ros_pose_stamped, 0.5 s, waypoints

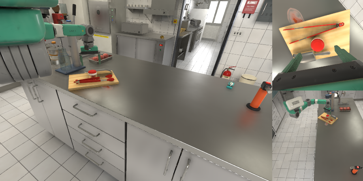R 5 623 142, 0 0 -100, -95 -31 0, 110. Base. Camera 262 -345 493, 7 85 -51, 100 -6 4
pose: {position: {x: 0.0051, y: 0.6233, z: 0.1418}, orientation: {x: -0.810, y: 0.586, z: 0.001, w: 0.001}}
gripper: {position: 0.1100}
base: {forward: 0.0000, left: 0.0000, turn_left: 0.000}

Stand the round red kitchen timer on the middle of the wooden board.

pose: {position: {x: 0.0052, y: 0.6237, z: 0.1833}, orientation: {x: -0.810, y: 0.586, z: 0.000, w: 0.000}}
base: {forward: 0.0000, left: 0.0001, turn_left: 0.000}
